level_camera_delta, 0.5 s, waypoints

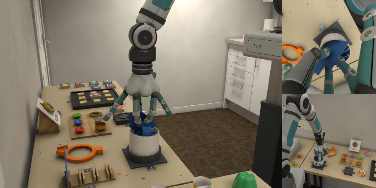R -1 329 744, -2 100 -2, 26 -1 -97, 4, tips 0 -6 147, 101 -33 139, 5 10 148, -8 9 149, -102 -33 138. Base. Camera 437, 0 31 95, 100 1 0

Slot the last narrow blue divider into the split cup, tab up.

R497495498500500500510t500492499i504499497m503503499r498504499l498499498 B500500500
